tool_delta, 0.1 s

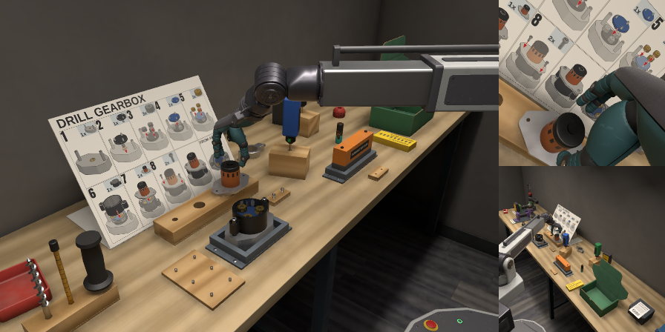R -51 452 882, 1 100 0, -75 0 66, 62, tips 15 9 122, 23 86 123, 6 86 123, -8 31 78, -18 32 70. Base. Camera 575, 0 48 88, 100 1 0

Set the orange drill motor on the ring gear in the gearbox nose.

R499502503499501499488t500501500i500499500m500499500r499500500l500500501 B500500500
